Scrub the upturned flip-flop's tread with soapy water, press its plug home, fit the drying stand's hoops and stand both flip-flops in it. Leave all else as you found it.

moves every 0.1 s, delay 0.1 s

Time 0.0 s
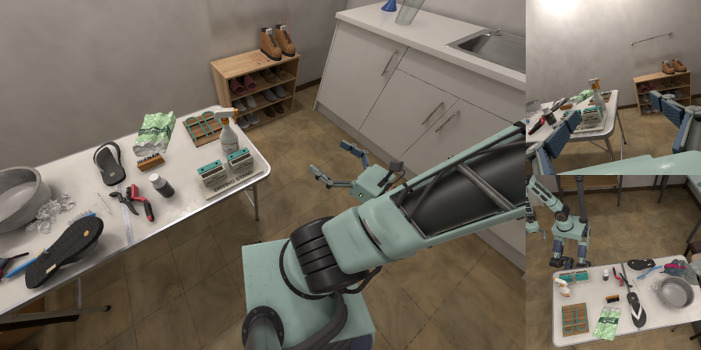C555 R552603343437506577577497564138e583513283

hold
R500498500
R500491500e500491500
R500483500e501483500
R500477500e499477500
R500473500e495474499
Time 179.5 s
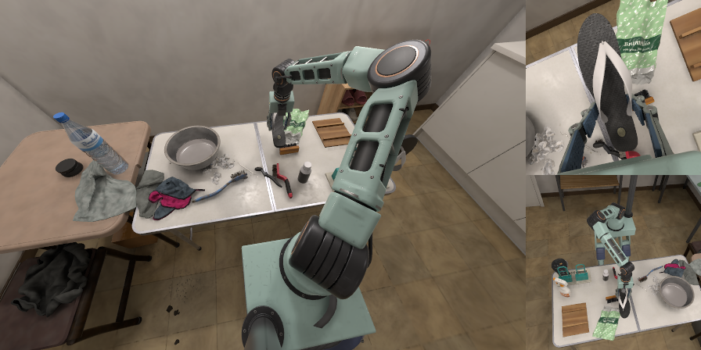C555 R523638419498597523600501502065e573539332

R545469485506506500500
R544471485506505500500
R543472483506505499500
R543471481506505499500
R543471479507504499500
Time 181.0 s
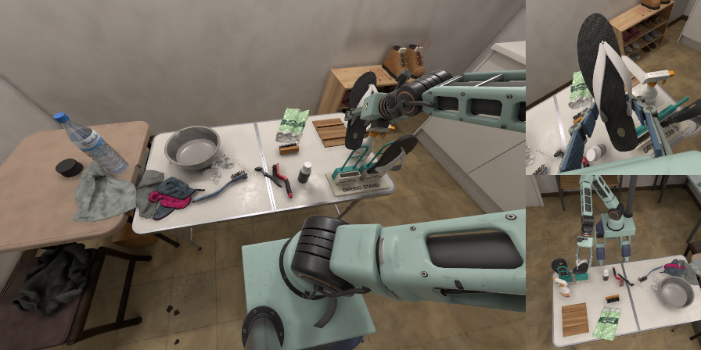C555 R589599380509570571599503484065e582513250

R518504462520497499500e460481487
R514509464520496499500e491501485
R513517463523494499500e531532468
R511526464526491499500e555556463
R507535469525489499500e560567475
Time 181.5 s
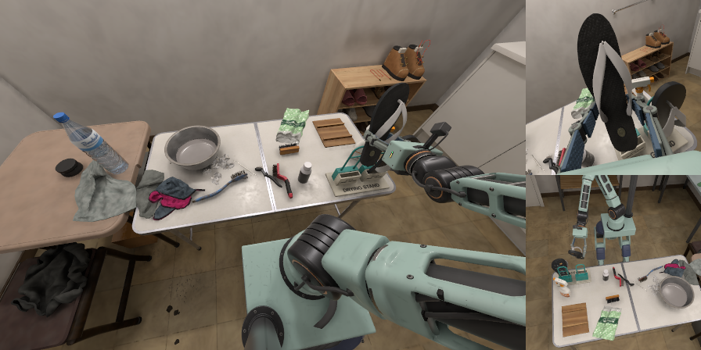C555 R600604357503532595600505495065e584522230

R504542475522488499500e558569491
R502544484517488500500e549569499
R500541496513490500500e539565504
R498530513507494500500e528549510
R496517524502498499500
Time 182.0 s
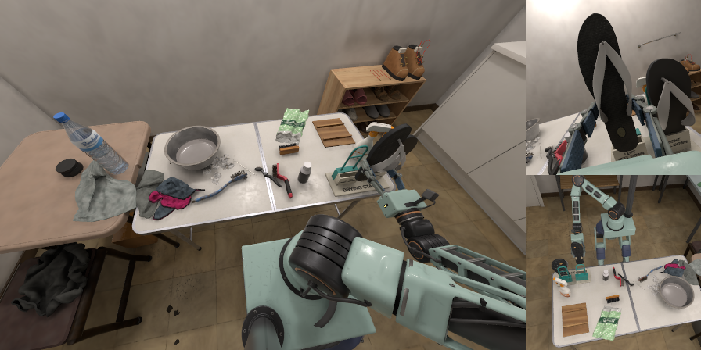C555 R602625348484496599599502516065e608558228

R496509525
R497506518500500500500
R499502510
R499500505
R500500502
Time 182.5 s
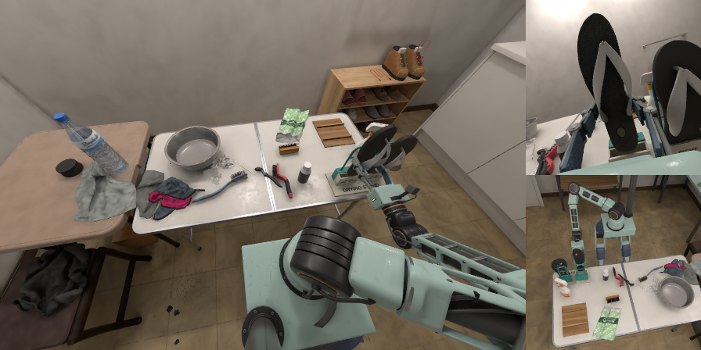C555 R601629357483495598598502517065e612564233

hold
hold
hold
R499503502499500500500
R498507504
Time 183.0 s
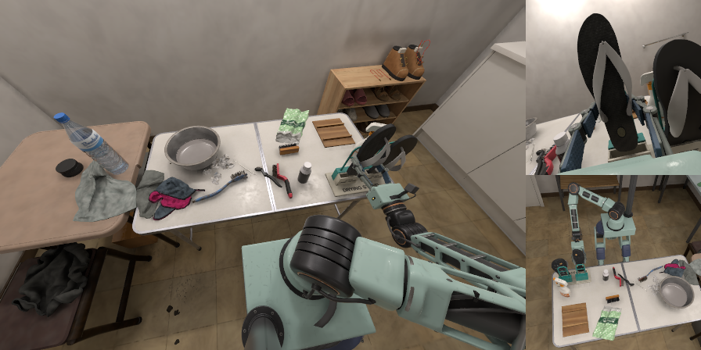C555 R601629358483495598598502517065e612565233

R498508503
R499508500
R500508500
R500507500
R500505500
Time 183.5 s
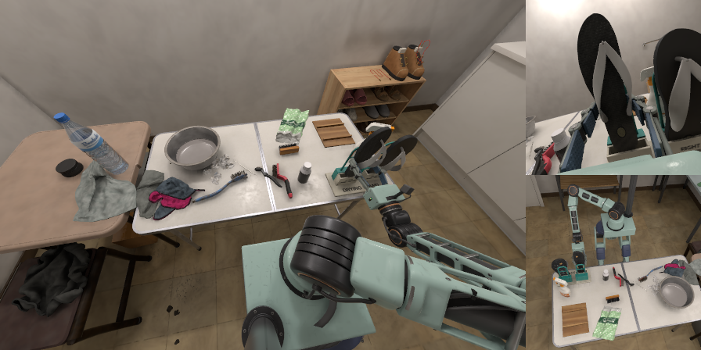C555 R600633359483496598598502517065e614568234

hold
hold
hold
R500504499500500499510
R500510498500500499506
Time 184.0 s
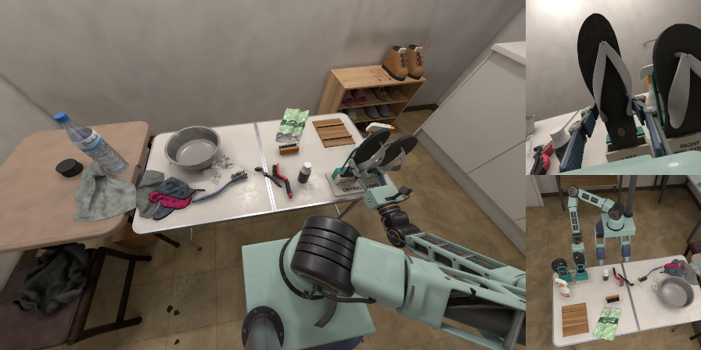C555 R600635359483496598598502517065e614569234

R500516498
R500519499
R499521501
R500520502
R499516503e502515501
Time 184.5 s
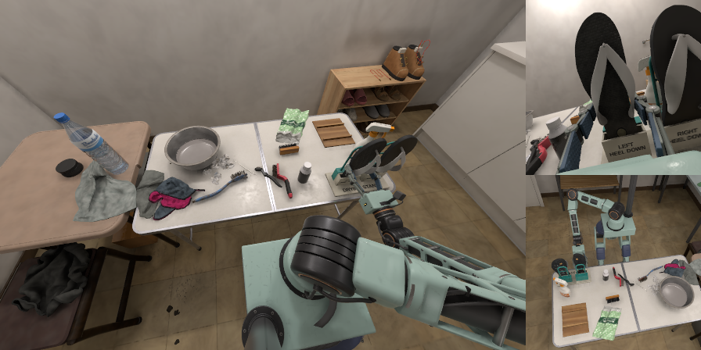C555 R600645358483496598598501517074e616578236

R499509502
R500505500
hold
hold
R501504500499500500527
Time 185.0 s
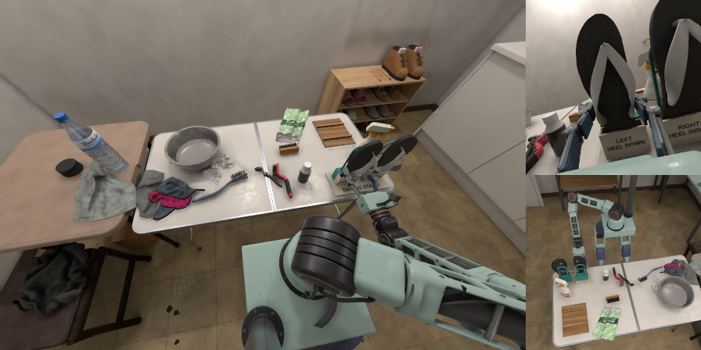C555 R600647359482495598598501518074e616581236

hold
hold
hold
hold
hold
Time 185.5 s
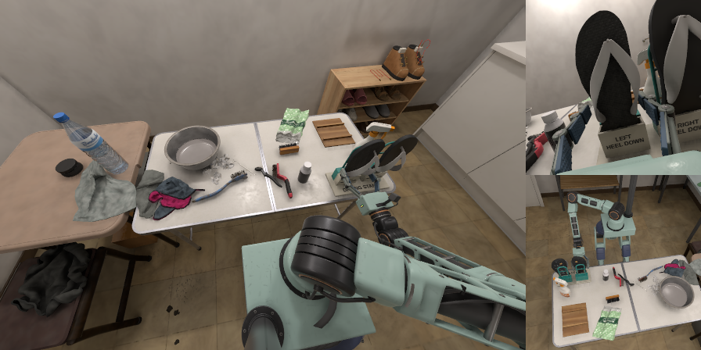C555 R600648359482496598598501518101e616581236

R501499494
R502498483
R505497471
R507495462
R507495461500500501500
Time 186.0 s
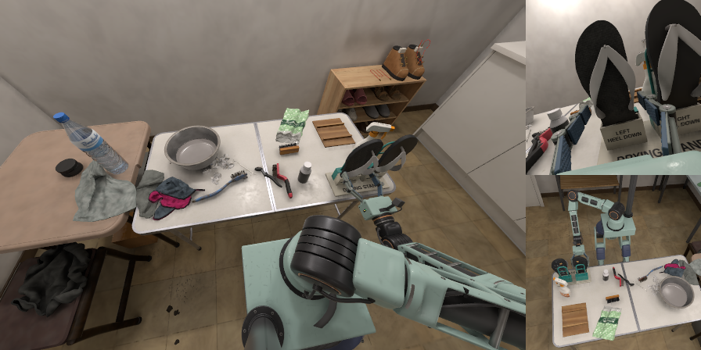C555 R602647350483497598599501517101e614575231

R505496468
R503498479e494493490
R502499488e496498493
R501499495
hold
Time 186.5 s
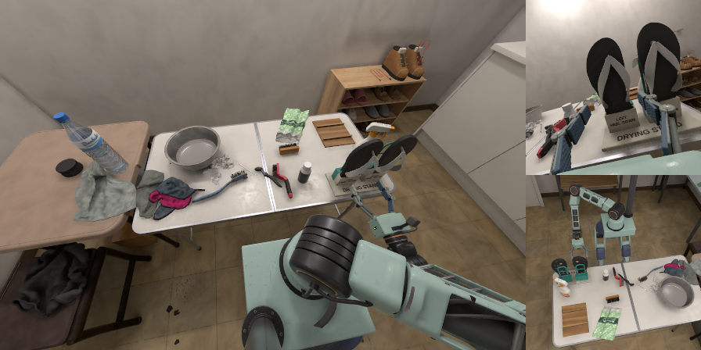C555 R604645337483496598598502517101e610571226

hold
R500501500
hold
R500500500
hold
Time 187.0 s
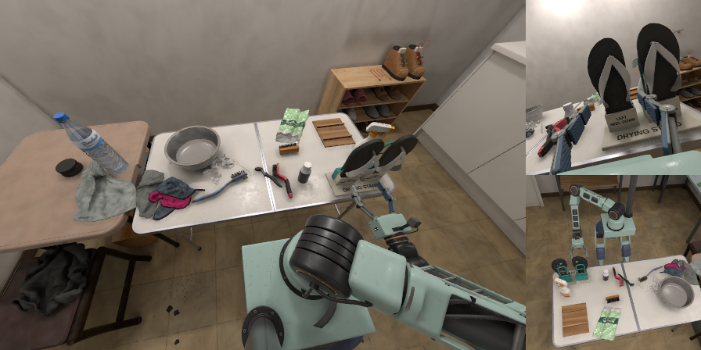C555 R604645337483496598598502517102e610571226

hold
hold
hold
hold
hold
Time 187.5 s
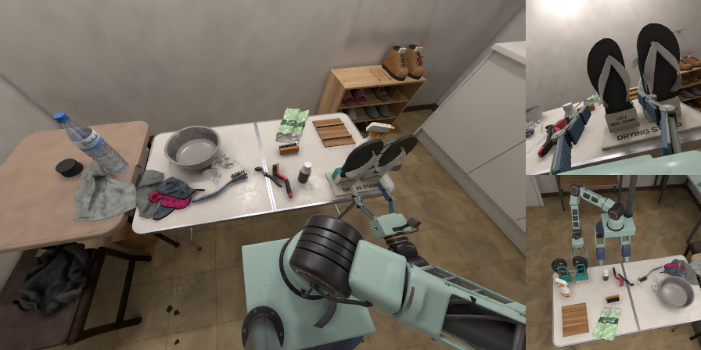C555 R604645337483496598598502517101e610571226

hold
hold
hold
hold
hold
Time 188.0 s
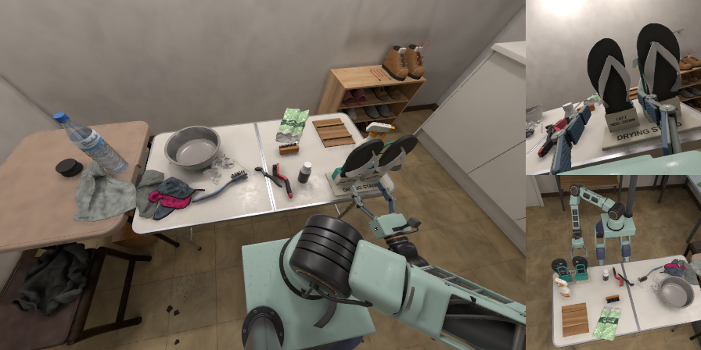C555 R604645337483496598598502517101e610571226

hold
hold
hold
hold
hold
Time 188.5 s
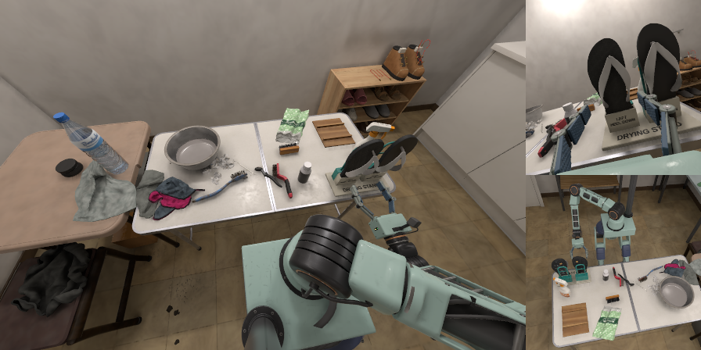C555 R604645337483496598598502517101e610571226

done
